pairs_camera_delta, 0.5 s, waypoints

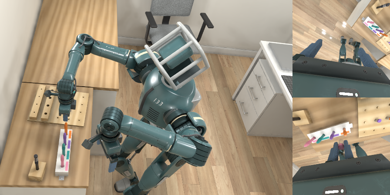R -383 92 1503, -18 66 73, -3 -74 67, 17. L -145 205 1126, -19 67 72, -42 -72 55, 110. Base. Camera 1428, 19 -67 -72

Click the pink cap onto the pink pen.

R: position x=+8 y=+121 z=-94 rotation rx=+0.0 ry=-1.6 rz=-1.8 grip=-17 | L: position x=+0 y=+0 z=+0 | base forward=+0 left=+0 turn_left=+0.0
